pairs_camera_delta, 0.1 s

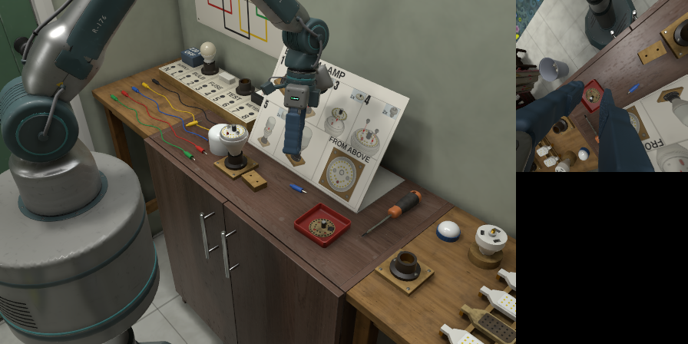R 82 -60 1170, -7 92 37, 23 -35 91, 30. Base. Camera 863, -4 -79 -62

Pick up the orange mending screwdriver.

position x=+27 y=+16 z=-12 rotation rx=+3.9 ry=+17.0 rz=+7.3 grip=+4 | base forward=+0 left=+0 turn_left=+0.0
